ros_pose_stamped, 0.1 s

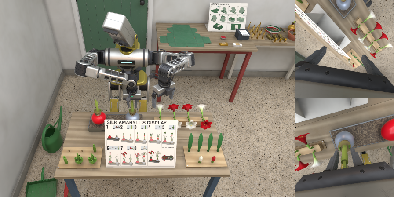R 352 46 195, -1 0 -100, 1 -100 0, 36. L 500 222 380, 0 0 -100, -57 82 0, 110. Base. Camera 1415 104 1254, -73 3 -68, 1 100 3
right_pose: {position: {x: 0.3522, y: 0.0458, z: 0.1947}, orientation: {x: 1.000, y: 0.005, z: -0.003, w: 0.000}}
right_gripper: {position: 0.0364}
left_pose: {position: {x: 0.5004, y: 0.2220, z: 0.3803}, orientation: {x: 0.300, y: -0.954, z: 0.000, w: 0.000}}
left_gripper: {position: 0.1100}
base: {forward: 0.0000, left: 0.0000, turn_left: 0.000}

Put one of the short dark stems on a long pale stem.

right_pose: {position: {x: 0.3522, y: 0.0458, z: 0.1975}, orientation: {x: 1.000, y: 0.006, z: -0.004, w: 0.000}}
left_pose: {position: {x: 0.5004, y: 0.2220, z: 0.3804}, orientation: {x: 0.300, y: -0.954, z: 0.000, w: 0.000}}
base: {forward: -0.0002, left: 0.0000, turn_left: 0.000}
